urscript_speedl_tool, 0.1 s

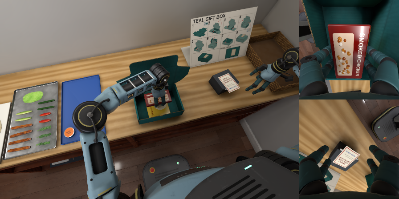R 533 659 398, -13 99 6, -46 -1 -89, 90, tips 18 -53 131, 19 52 131, -19 53 131, -19 -53 131. L 28 703 336, 0 100 0, -22 0 98, 69, tips 19 42 131, 19 -43 131, -19 -43 131, -19 42 132. Base. Camera 1681, -2 91 42, 100 2 0

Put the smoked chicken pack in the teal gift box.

speedl(in_tool([0.000, 0.000, 0.000, 0.00, 0.00, 0.00]), a=5) # right
rq_move(50) # right
set_thumb([0.000, 0.000, 0.000]) # right
set_index([0.000, 0.000, 0.000]) # right
set_middle([0.000, 0.000, 0.000]) # right
set_ring([0.000, 0.000, 0.000]) # right
speedl(in_tool([-0.003, 0.001, 0.100, 0.00, 0.00, 0.00]), a=5) # left
rq_move(132) # left
set_thumb([0.000, 0.000, 0.000]) # left
set_index([0.000, 0.000, 0.000]) # left
set_middle([0.000, 0.000, 0.000]) # left
set_ring([0.000, 0.000, 0.000]) # left
set_base([0.000, 0.000, 0.00])
